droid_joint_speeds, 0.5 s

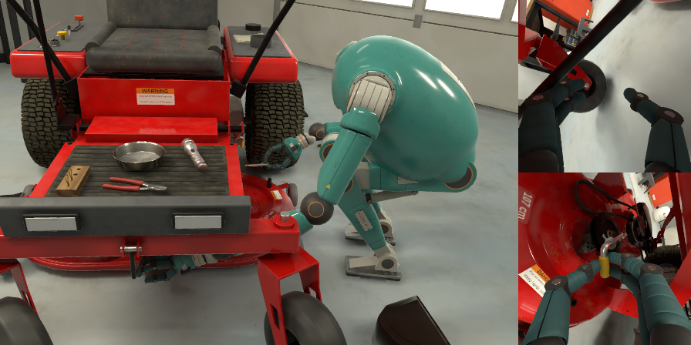R joints 5 14 -5 131 14 -29 15, 431 -188 275, 81 27 -53, 59 -24 77, 8, tips 0 -13 145, 12 12 146, -12 12 146. L joints 60 32 -1 52 -80 -14 138, 760 433 196, 92 25 -32, -17 -47 -86, 55, tips 0 37 145, 12 -36 147, -12 -36 147. Torso joints 7. Base. Camera 422 1466 1086, 2 -89 -46, -100 -5 5

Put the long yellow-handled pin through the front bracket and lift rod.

[0.00, 0.00, 0.00, 0.00, 0.00, 0.00, 0.00, 1.00, 0.000, 0.000, 0.000, 0.000, 0.000, 0.000, 0.000, 0.000, 0.000, 0.19, -0.08, -0.14, -0.17, -0.25, 0.01, 0.21, 0.55, 0.000, 0.000, 0.000, 0.000, 0.001, 0.002, 0.000, 0.000, 0.000, 0.000, 0.000, 0.000, 0.134]
